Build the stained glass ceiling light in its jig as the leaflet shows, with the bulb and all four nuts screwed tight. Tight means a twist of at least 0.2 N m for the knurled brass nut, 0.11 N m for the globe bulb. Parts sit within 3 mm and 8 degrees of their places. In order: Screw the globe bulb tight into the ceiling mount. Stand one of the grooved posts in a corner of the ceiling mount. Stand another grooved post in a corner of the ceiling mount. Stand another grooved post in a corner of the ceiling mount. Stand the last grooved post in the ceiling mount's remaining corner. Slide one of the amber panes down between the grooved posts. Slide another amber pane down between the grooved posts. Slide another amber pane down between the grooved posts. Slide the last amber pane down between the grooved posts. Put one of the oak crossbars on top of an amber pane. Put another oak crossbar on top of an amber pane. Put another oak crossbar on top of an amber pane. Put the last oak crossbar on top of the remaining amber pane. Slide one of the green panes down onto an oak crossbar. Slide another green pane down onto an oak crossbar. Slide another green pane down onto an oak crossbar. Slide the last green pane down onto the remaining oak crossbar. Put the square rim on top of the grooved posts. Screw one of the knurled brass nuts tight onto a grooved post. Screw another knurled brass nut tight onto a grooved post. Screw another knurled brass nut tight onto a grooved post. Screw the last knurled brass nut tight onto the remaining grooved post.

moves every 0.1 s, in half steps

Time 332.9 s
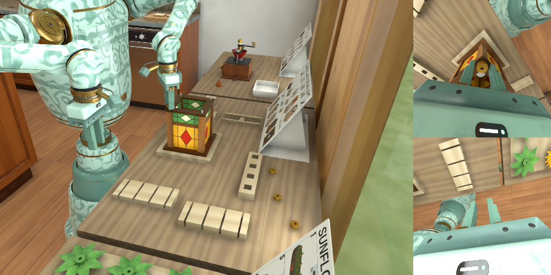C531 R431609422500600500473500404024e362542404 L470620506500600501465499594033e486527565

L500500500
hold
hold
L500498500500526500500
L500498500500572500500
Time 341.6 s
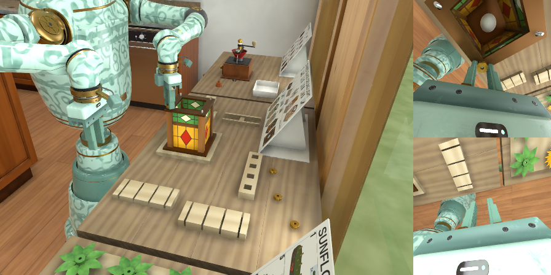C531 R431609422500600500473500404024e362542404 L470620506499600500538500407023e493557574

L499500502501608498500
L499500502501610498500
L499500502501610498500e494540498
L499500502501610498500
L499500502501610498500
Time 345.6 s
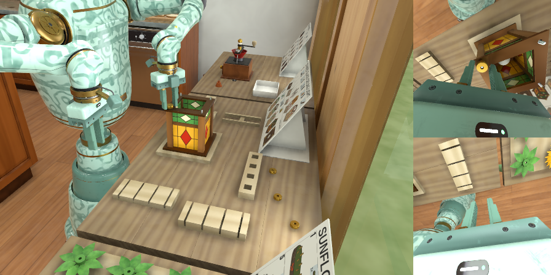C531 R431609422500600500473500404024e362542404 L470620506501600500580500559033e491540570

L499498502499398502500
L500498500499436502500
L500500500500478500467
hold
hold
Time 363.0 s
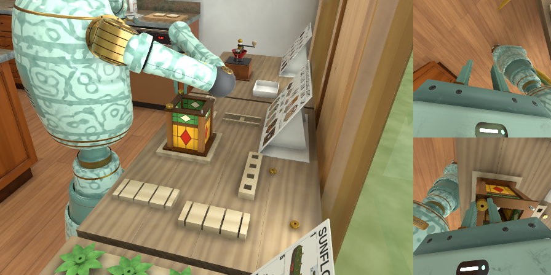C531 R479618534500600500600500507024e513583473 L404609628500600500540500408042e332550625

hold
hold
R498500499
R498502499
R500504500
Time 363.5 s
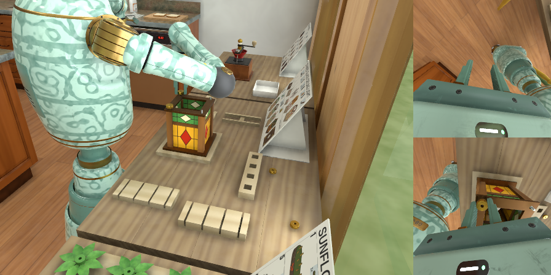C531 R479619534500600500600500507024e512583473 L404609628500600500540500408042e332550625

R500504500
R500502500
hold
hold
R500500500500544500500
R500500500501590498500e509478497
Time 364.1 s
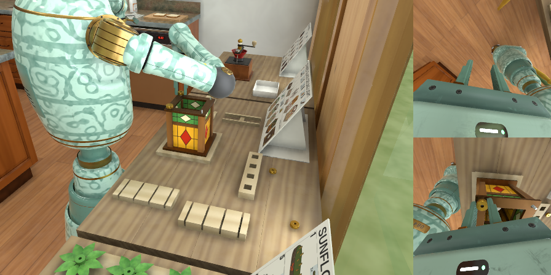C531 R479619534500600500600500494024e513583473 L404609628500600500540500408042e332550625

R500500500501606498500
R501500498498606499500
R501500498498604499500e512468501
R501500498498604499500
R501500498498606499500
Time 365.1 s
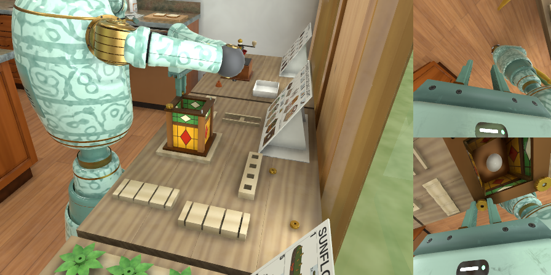C531 R479619533500600501459501409023e518566472 L404609628500600500540500408042e332550625

R500500500500606500500
R500498500500606500500e504476501
R500498500500606500500
R500498500500606500500
R499498502500606500500
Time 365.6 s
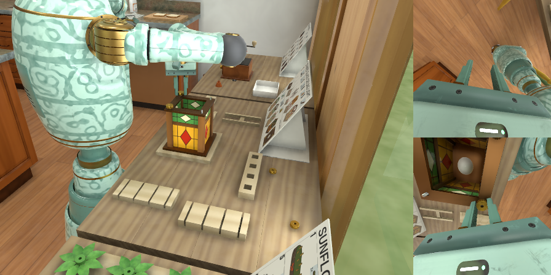C531 R479619533500600500400500497023e519558473 L404609628500600500540500408042e332550625

R499498502500606500500
R499498502500604500500e501478503
R499498502500606500500
R501498503500606500500
R501498503500598500500
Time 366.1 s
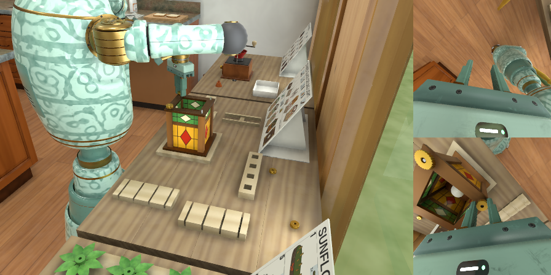C531 R478620533500600500445500583023e519550475 L404609628500600500540500408042e332550625

R501498503500562500500
hold
hold
hold
R501498503500500500510
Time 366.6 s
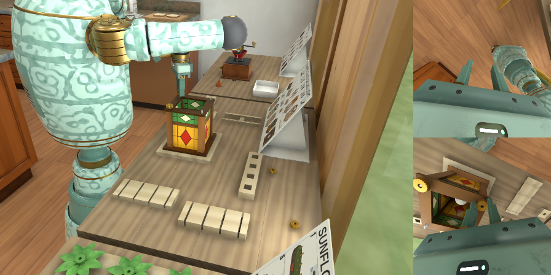C531 R478620533500600500470500595023e518548475 L404609628500600500540500408042e332550625

hold
hold
hold
R498500499500474500500
R498500499500428500500
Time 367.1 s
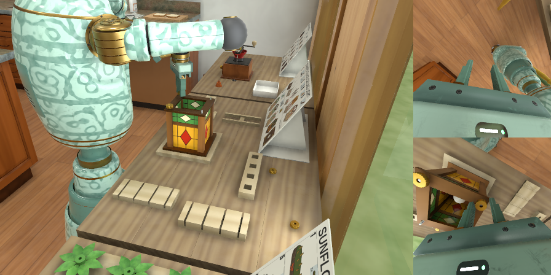C531 R478619534500600500455500589033e518548475 L404609628500600500540500408042e332550625

R498500499500400500500e504534491
R499498497500392500500
R501498498500390500500
R500500500500390500500
R500500500500390500500
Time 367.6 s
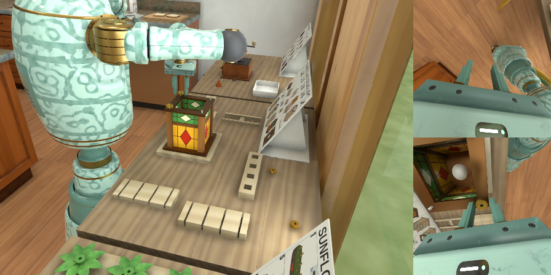C531 R478619534500600500401500517033e519556474 L404609628500600500540500408042e332550625

R498500499500390500500e499536494
R498500499500390500500
R501500498500392500500
R501498498500390500500
R498498499500390500500e496532499
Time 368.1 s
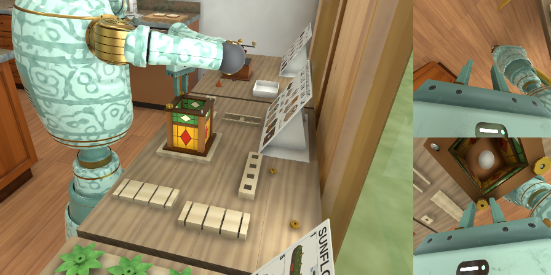C531 R479619534500600500445500416033e518564472 L404609628500600500540500408042e332550625

R498500499500390500500
R500500500500390500500
R500500500502390501500
R498500499502390501500e491536496
R499498497500390500500
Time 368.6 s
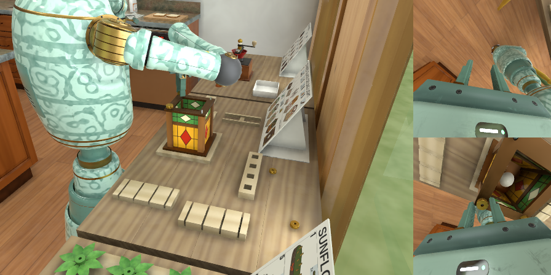C531 R478619534500600500546500411033e516573472 L404609628500600500540500408042e332550625

R498500499500390500500
R500500500502390501500e488536499
R500500500502390501500
R498500499500390500500e486536503
R500498500500392500500
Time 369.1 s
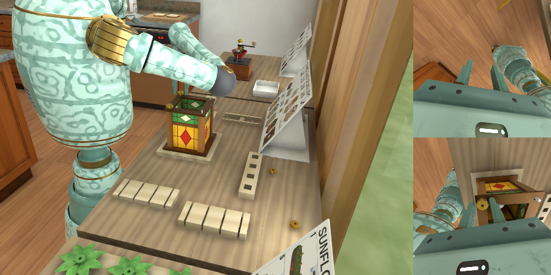C531 R478619534500600500600500497033e513582473 L404609628500600500540500408042e332550625

R500498500502392501500e493518500
R500500500502390501500e499504497
R499500497500390500500
R499498497500390500500
R500498500502416501500
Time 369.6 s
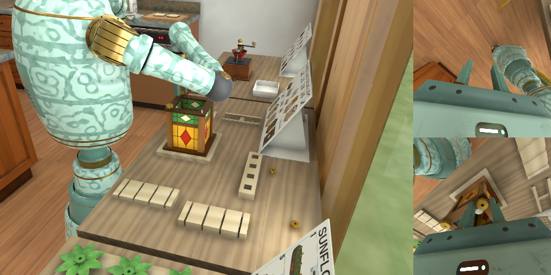C531 R479618534500600500560500580033e511587473 L404609628500600500540500408042e332550625

R500500500500462500500
R500500500500492500467
hold
R498500499
hold
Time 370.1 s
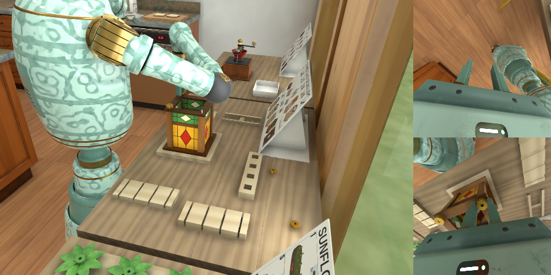C531 R479618534500600500546500589023e510588473 L404609628500600500540500408042e332550625

R498500499500526500500
R498500499498570499500
R498500499498600499500e514472497
R500500500498610499500
R500500500498610499500
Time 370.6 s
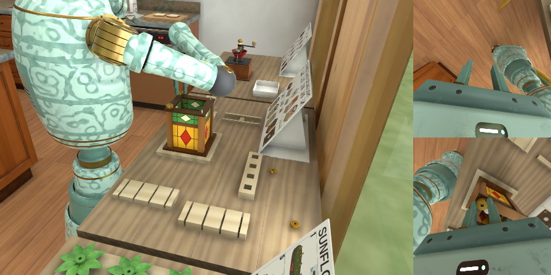C531 R479618534500600500591500541023e513582472 L404609628500600500540500408042e332550625

R500500500498610499500e513468499
R500500500498610499500
R500500500498610499500
R500500500498610499500e511466502
R500500500498610499500
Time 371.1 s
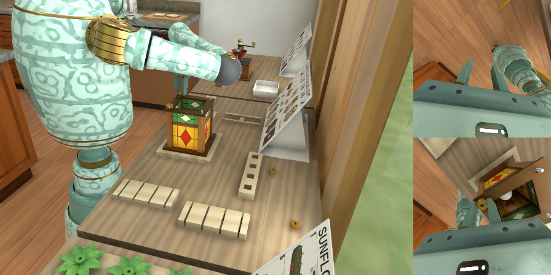C531 R479619534500600501581501441023e516573472 L404609628500600500540500408042e332550625

R500498500498610499500
R500498500498610499500e507468504
R500498500498610499500
R500498500498610499500
R500498500497610501500
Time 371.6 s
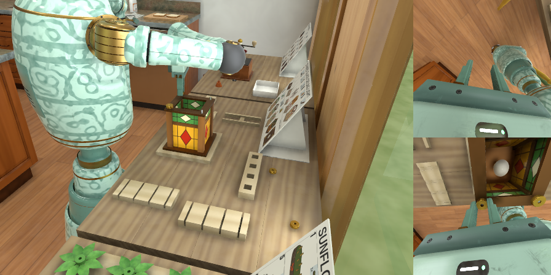C531 R479619533500600501478501402023e518564472 L404609628500600500540500408042e332550625

R500498500497612501500e503472507
R501498503497610501500
R501498503498610499500
R501498503500610500500
R501498503500610500500e501474503
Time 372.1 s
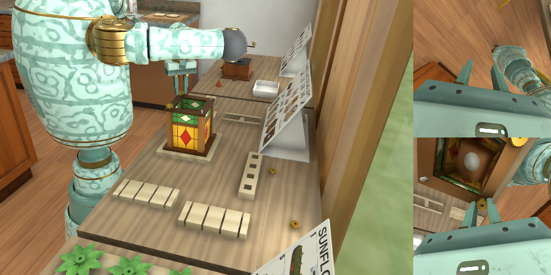C531 R479619533500600500404500472023e519555473 L404609628500600500540500408042e332550625

R501498503500610500500
R501498503500610500500
R501498503500608500500
R501498503500610500500
R502498504500612500500e498474503
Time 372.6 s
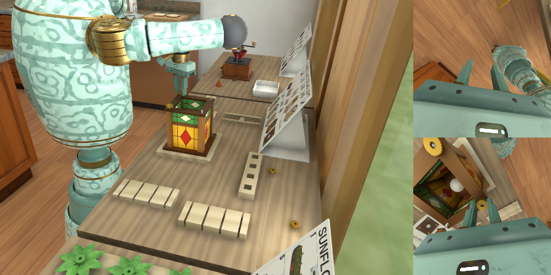C531 R478619533500600500428500570023e518547475 L404609628500600500540500408042e332550625

R502498504500608500500
R502498504500584500500
R502498504500540500500
hold
hold
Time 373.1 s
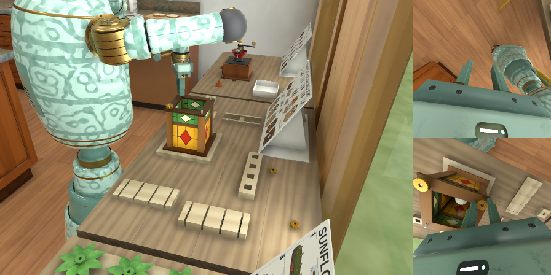C531 R478619533500600500470500595023e518543476 L404609628500600500540500408042e332549625

R502498504500500500510
hold
R501498503
hold
R499498497500492500500
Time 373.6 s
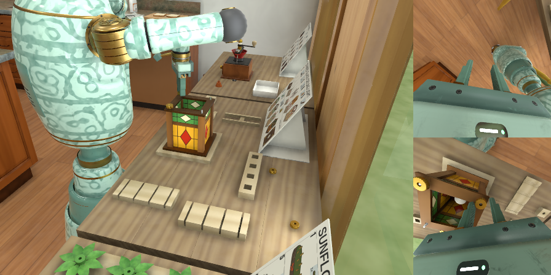C531 R479619534500600500469500595033e518543476 L404609628500600500540500408042e332549625

R499498497500452500500
R498500499500410500500
R500500500500392500500e506534492
R500500500500390500500
R498500499500390500500
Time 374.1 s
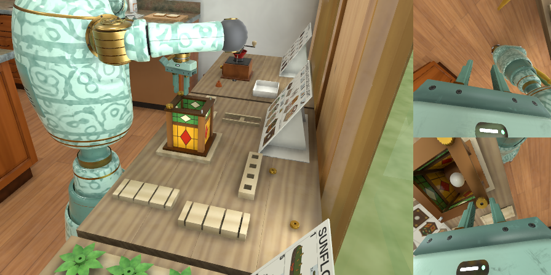C531 R479619534500600500407500537033e519549475 L404609628500600500540500408042e332550625

R498500499500390500500
R498500499500390500500
R499500497500390500500
R499500497500392500500e501538491
R500500500502390501500
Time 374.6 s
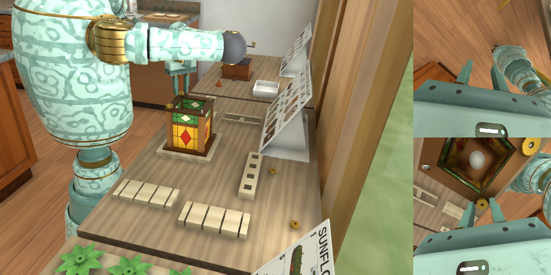C531 R479619534500600500422500437033e519557473 L404609628500600500540500408042e332550625

R500500500502390501500
R498500499501392498500
R498500499501390498500
R500500500500390500500
R501500498500392500500e494534498
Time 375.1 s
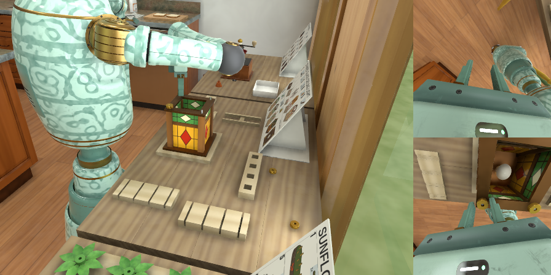C531 R479619534500600500516500401033e518565472 L404609628500600500540500408042e332550625

R498500499500390500500
R498500499500388500500
R498500499502388501500
R500500500502390501500e491536499
R501500498500392500500
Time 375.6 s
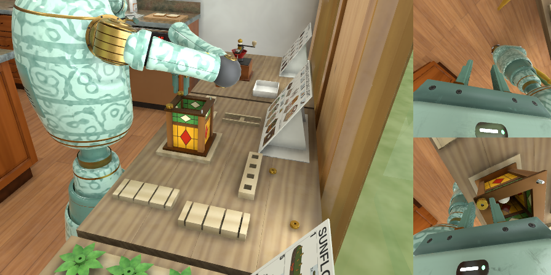C531 R479619534500600500594500466033e516574472 L404609628500600500540500408042e332550625

R498500499500392500500
R498500499502390501500e486536500
R498500499502390501500
R498500499500390500500e483536503
R500500500500390500500
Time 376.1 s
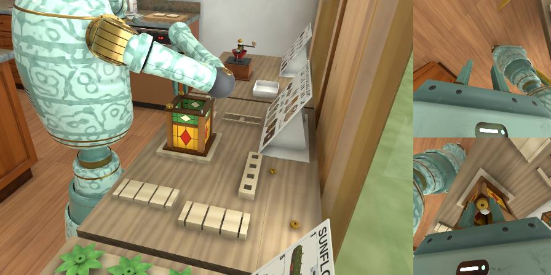C531 R479618534500600500576500565033e512584473 L404609628500600500540500408042e332550625

R500500500500398500500
R500500500500436500500
R498500499500480500467
hold
hold
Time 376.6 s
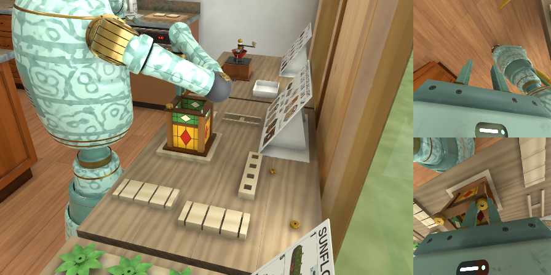C531 R479619534500600500545500589023e510587473 L404609628500600500540500408042e332550625

hold
R501498498500508500500
R501498498500548500500e506490499
R501498498500590500500
R501498498498608499500
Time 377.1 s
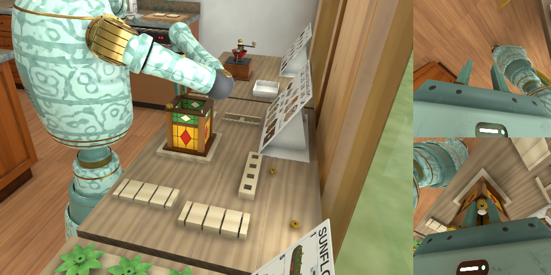C531 R479619534500600501580500560023e512585472 L404609628500600500540500408042e332550625

R501498498498610499500e516464498
R501498498498612499500
R501498498498612499500
R501498498498612499500e513464502
R501498498498612499500
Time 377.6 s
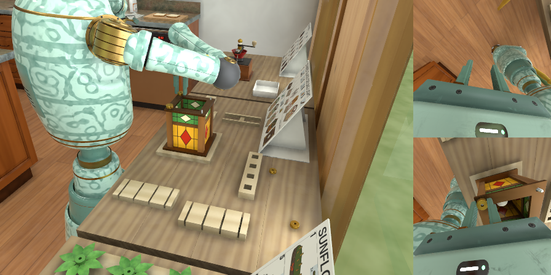C531 R479619534500600501595501469023e515576472 L404609628500600500540500408042e332550625

R500498500498610499500
R500498500498610499500e507466504 L498498499
R500498500498610499500
R500498500497610501500
R500498500497610501500
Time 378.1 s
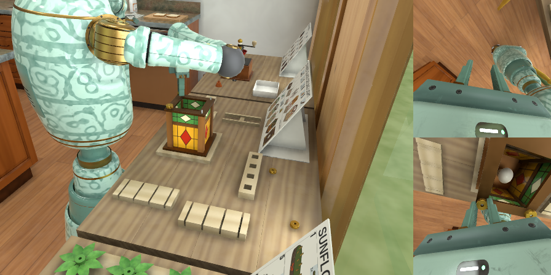C531 R479619533500600501509501400023e518567472 L404609628500600500540500408042e332550625

R500498500498610499500e506468506
R499498502498610499500
R499498502498608499500
R499498502498610499500e502472504
R501498503500610500500
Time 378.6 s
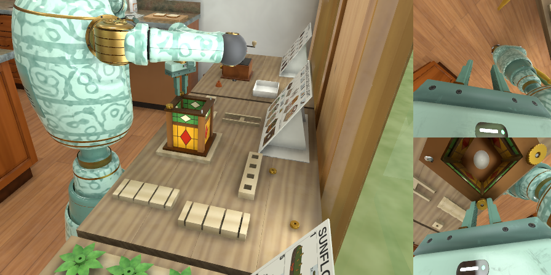C531 R479619533500600500418501443023e519558473 L404609628500600500540500408042e332550625

R501496503500610500500
R501496503500610500500
R501496503500610500500
R502496504500610500500e498472506
R502496504500610500500
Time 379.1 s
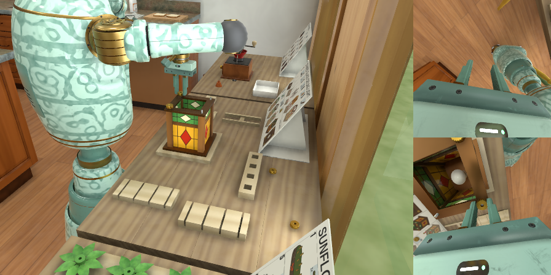C531 R478619533500600500410500543023e519550474 L403609628500600500540500408042e332550625

R502496504500610500500
R502496504500610500500
R502496504500604500500
R502496504501564498500e499484502
R502496504501520498500
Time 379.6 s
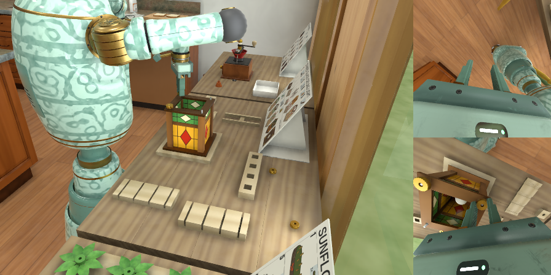C531 R478619533500600500470500595023e518543476 L404609628500600500540500408042e332550625

hold
hold
R502496504501500498510
hold
R502498501500490500500
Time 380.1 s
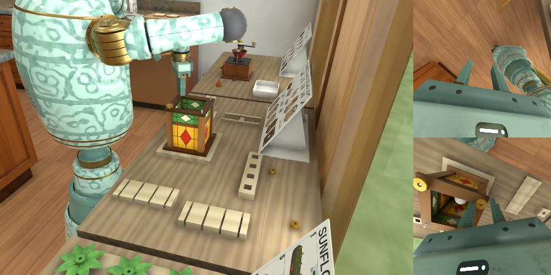C531 R479619534500600500470500595033e518542476 L404609628500600500540500408042e332550625

R500500500500450500500
R499500497500410500500
R499500497500392500500
R498500499500388500500
R498500499500388500500e502536497
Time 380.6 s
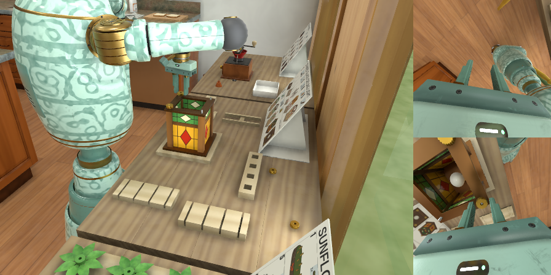C531 R479619534500600500407500536033e519548475 L404609628500600500540500408042e332550625

R498500499500388500500
R501500498500388500500
R500498500501390498500
R498500499500388500500
R498500499500388500500
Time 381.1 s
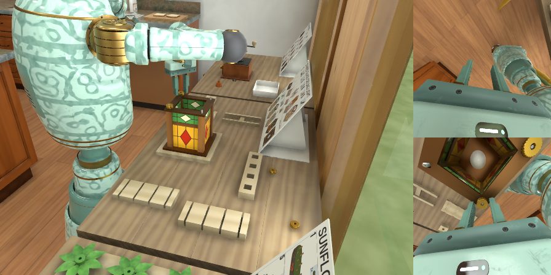C531 R479619534500600500424500435033e519556474 L404609628500600500540500408042e332550625

R500500500502390501500e497536493
R500500500500390500500
R499500497500388500500
R498500499500388500500
R498500499502388501500e495536497
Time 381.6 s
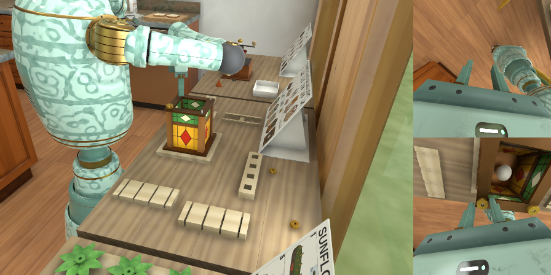C531 R479619534500600500521500402033e518565473 L404609628500600500540500408042e332550625

R500500500502388501500
R501500498500390500500
R498500499500388500500e491534499
R498500499502388501500
R498500499502390501500
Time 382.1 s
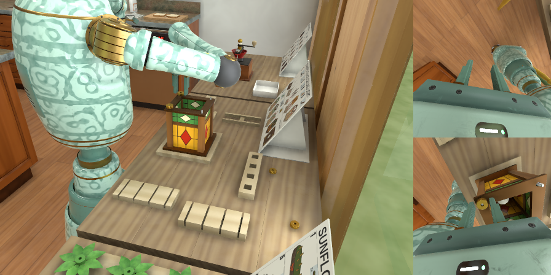C531 R479619534499600500596501471033e516574472 L404609628500600500540500408042e332550625

R498500499500390500500e489536502
R500500500501398498500
R500500500502436501500
R500498500500478500467
hold
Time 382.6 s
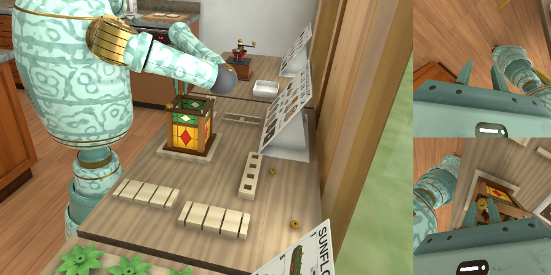C531 R479619534500600500595500531023e514581472 L404609628500600500540500408042e332550625

hold
hold
R498500499500510500500
R500500500500550500500
R500500500500594500500
R500500500500612500500e511468498
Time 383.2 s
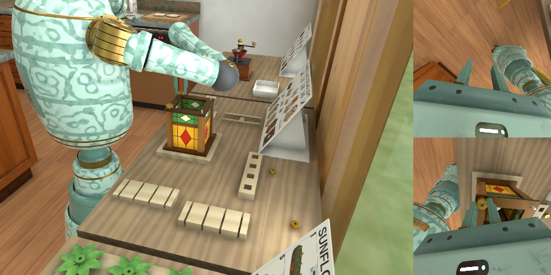C531 R479619534500600500600500494023e515577472 L404609628500600500540500408042e332550625

R500500500498616499500
R500498500498616499500e509468501
R500498500498616499500
R500498500498616499500
R500498500498616499500
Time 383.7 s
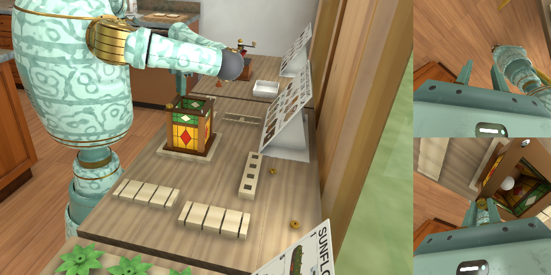C531 R479619534499600501539501408023e518568472 L404609628500600500540500408042e332550625

R500498500498616499500e504468505
R500498500498616499500
R500498500498616499500
R502498501498616499500
R501498503497616501500e502470508
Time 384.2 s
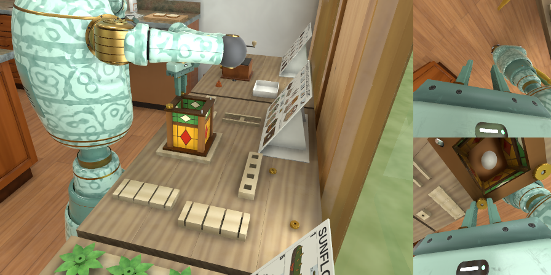C531 R479619533500600501434501424023e519558473 L404609628500600500540500408042e332550625

R501498503497616501500
R501498503500616500500
R501498503500616500500
R501498503500616500500e499474504
R501498503500608500500
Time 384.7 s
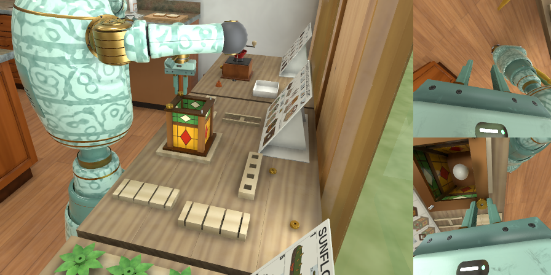C531 R478619533500600500403500525023e519550474 L404609628500600500540500408042e332550625

R501498503500566500500
R501498503500526500500
hold
hold
R501498503502504501519
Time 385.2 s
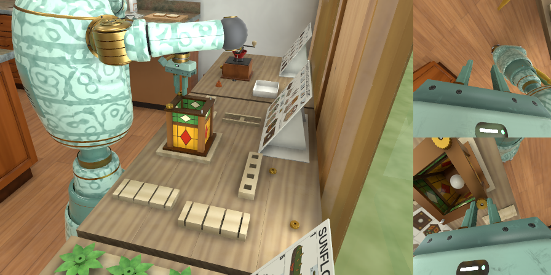C531 R479619533500600500414500551023e519548475 L404609628500600500540500408042e332550625

hold
R500498500
hold
hold
hold
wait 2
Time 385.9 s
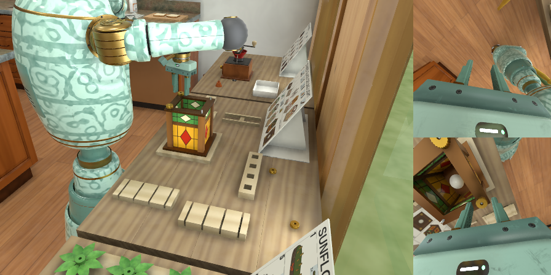C531 R479619534499600500415499553042e519548475 L404609628500600500540500408042e332550625

R498500499
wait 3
R502482494500496500500
R509466482500492500500
R532458456501488498500
R552458429500482500500
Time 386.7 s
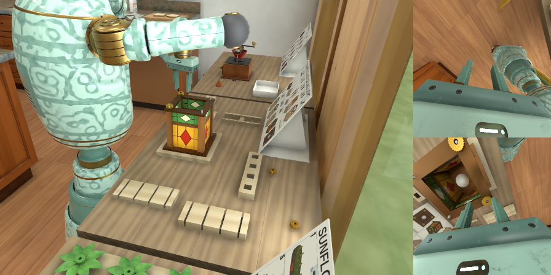C531 R482613529500600501412500548042e519544468 L403609628500600500540500408042e332550625

R568468409500478500500
R575482399500478500500
R577496395498480499500
R578504394498482499500
R577510393497482501500
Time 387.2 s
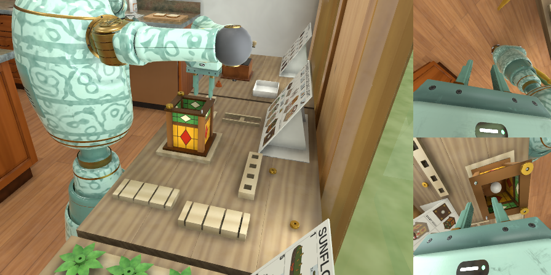C531 R500608505500600501405500531042e514547430 L404609628500600500540500408042e332550625

R578514394497482501500
R577518395498482499500
R577522395499482497500
R578526394499484497500
R580530395498484499500
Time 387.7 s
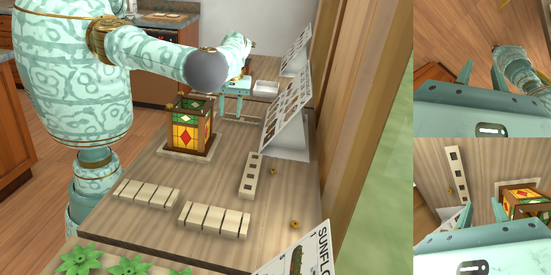C531 R523614474500600501401500513042e498552405 L404609628500600500540500408042e332550625

R579534396498482499500
R576538397498482499500
R575542399499484497500
R575548399499484497500
R573554402499482497500
